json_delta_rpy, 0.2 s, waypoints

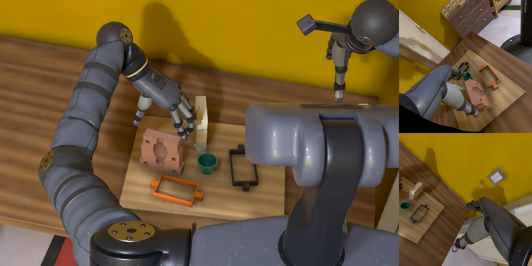R 554 -103 1166, 0 0 -100, 100 -1 0, 96, tips 15 -12 123, 21 106 124, 4 106 125, -13 107 122, -28 104 102. L 608 229 946, 0 0 -100, 27 96 0, 96, tips 15 9 124, 21 -101 126, 4 -103 125, -12 -103 122, -28 -102 103. Base. Camera -407 141 1961, 70 0 -71, 4 -100 4

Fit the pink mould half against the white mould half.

{"left": {"position": {"x": -0.5, "y": 0.2, "z": -11.3}, "thumb": {"thumb_x": 0.1, "thumb_y": 0.3, "thumb_z": 0.2}, "index": {"index_x": 0.0, "index_y": -2.4, "index_z": -0.6}, "ring": {"ring_x": -0.1, "ring_y": 0.1, "ring_z": -0.1}}}
